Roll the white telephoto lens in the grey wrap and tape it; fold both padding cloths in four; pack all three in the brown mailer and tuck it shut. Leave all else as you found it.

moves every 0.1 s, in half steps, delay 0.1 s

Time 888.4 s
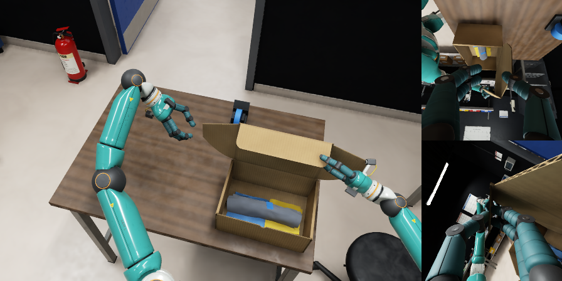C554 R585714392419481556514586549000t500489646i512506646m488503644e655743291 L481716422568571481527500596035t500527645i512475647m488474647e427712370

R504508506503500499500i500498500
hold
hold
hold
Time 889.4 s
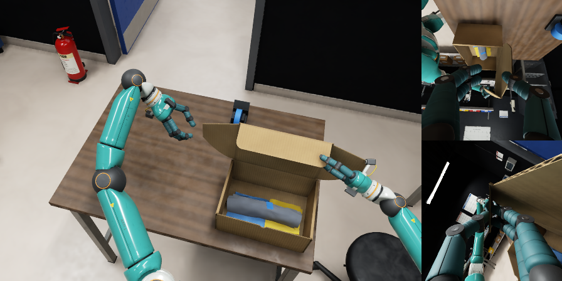C554 R585714392419481556514586550000t500489646i512506646m488504645e655743291 L481717422568571481527500596035t500527645i512475647m488474647e427712370

R501494498481500506500
R501494498479500505500t500515493i500499499m500492496
R501494498479500505500
R501494498481500506500
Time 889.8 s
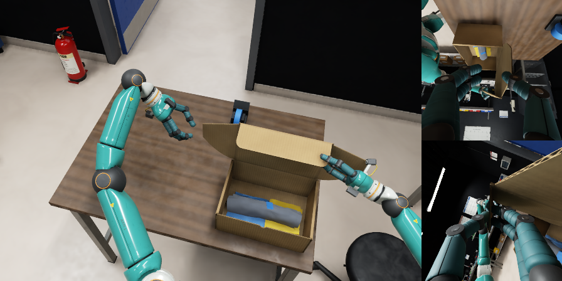C554 R585713391420485558511591539000t500490646i512506647m488504645e655738289 L481717422568571481527500596035t500527645i512475647m488474647e427712370

R501496498484500505500
R502498501487500504500
R502498501
R502500501495500502500
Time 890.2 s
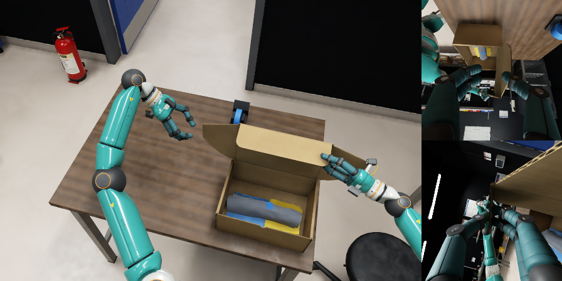C554 R585711390420489559508595529000t500490646i512507646m488504645e655734287 L481717422568571481527500596035t500527645i512475647m488474647e427712370

hold
R503504504
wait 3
Rm500491495
hold
hold
R502502501495500502500
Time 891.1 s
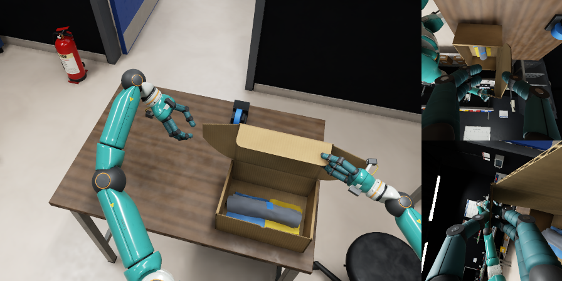C554 R585711390420490559508596527000t500490646i512507646m488504644e655733287 L481717422568571481527500596035t500527645i512475647m488474647e427712370

R502500501489500503500t500511495m500493497
R502496501484500505500t500504499i500499500m500497499
R502492501479500505500t500499500i500501500m500501500
R502490501476500508500t500498500i500503500m500502500
